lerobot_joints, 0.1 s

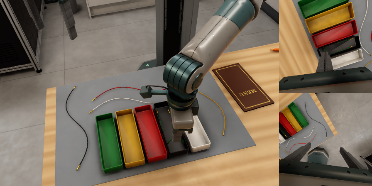R joints 106 16 -93 66 -77 98 -130, 717 -93 270, 0 0 -100, 0 -100 0, 128. L joints 97 28 -118 48 -68 76 -45, 791 357 59, -1 0 -100, -87 -49 1, 1. Torso joints 666. Camera 1163 471 680, -57 -35 -74, -47 88 -6
{"right_j1.pos": 106.4, "right_j2.pos": 16.4, "right_j3.pos": -92.6, "right_j4.pos": 66.2, "right_j5.pos": -76.6, "right_j6.pos": 98.1, "right_j7.pos": -129.6, "right_grip.pos": 100, "left_j1.pos": 96.9, "left_j2.pos": 28.1, "left_j3.pos": -118.4, "left_j4.pos": 47.7, "left_j5.pos": -67.8, "left_j6.pos": 76.0, "left_j7.pos": -45.3, "left_grip.pos": 1, "t1.pos": 666.4}

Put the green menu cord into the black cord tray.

{"right_j1.pos": 106.2, "right_j2.pos": 16.6, "right_j3.pos": -92.6, "right_j4.pos": 66.5, "right_j5.pos": -76.7, "right_j6.pos": 98.0, "right_j7.pos": -129.5, "right_grip.pos": 100, "left_j1.pos": 94.0, "left_j2.pos": 27.2, "left_j3.pos": -119.6, "left_j4.pos": 45.7, "left_j5.pos": -67.6, "left_j6.pos": 72.4, "left_j7.pos": -43.6, "left_grip.pos": 0, "t1.pos": 668.6}
